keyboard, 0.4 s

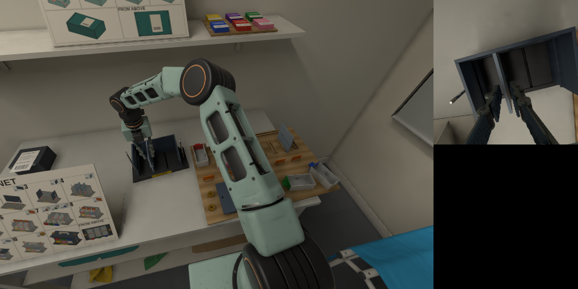R -302 626 527, -1 100 4, 94 0 33, 20. Base. Head -12 47. Camera 740, 0 73 68, 100 0 0

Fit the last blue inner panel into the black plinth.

> d14 r36 w1 z10
